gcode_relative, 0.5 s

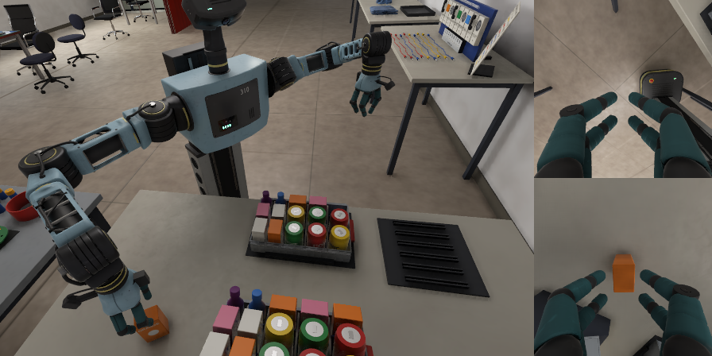R 415 -499 119, 0 0 -100, -95 31 0, 44, tips 18 -30 131, 19 30 131, -19 30 131, -19 -30 131. L 332 401 230, 0 0 -100, -10 -100 0, 14, tips 18 15 131, 19 -15 131, -19 -16 131, -19 15 131. Base. Camera 810 -420 703, -60 45 -66, 64 76 -6

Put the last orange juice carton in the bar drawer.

T1 G91 G1 X0.2 Y-0.3 Z-26.7 A0.1 B-0.4 C0.0 S45.0
